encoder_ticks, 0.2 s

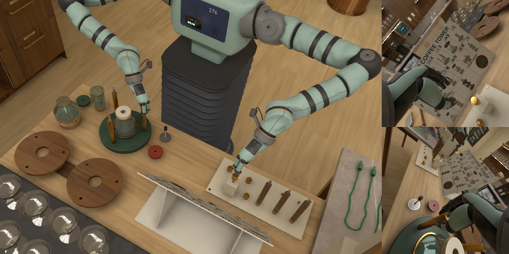R joints 70 57 -91 127 51 -49 62, 356 -71 150, -1 0 -100, 55 83 -1, 10, tips 12 27 104, 19 50 106, 3 50 105. L joints 37 98 -51 124 73 -44 54, 421 357 231, 0 0 -100, -98 21 0, 30, tips 10 -18 104, 17 -61 106, 3 -61 105. Torso joints 309. Base. Camera 1005 438 1115, -56 -26 -79, -51 85 8
2842,2696,1013,3495,2626,1485,2750,10,12,27,104,19,50,106,3,50,105,2472,3166,1464,3454,2883,1552,2657,30,10,-18,104,17,-61,106,3,-61,105,309,0,0,2048

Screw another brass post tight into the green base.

2755,2638,1092,3543,2592,1157,3140,0,17,43,98,17,38,101,3,45,103,2472,3165,1464,3453,2883,1551,2657,30,10,-18,104,17,-61,106,4,-61,106,309,0,0,2048
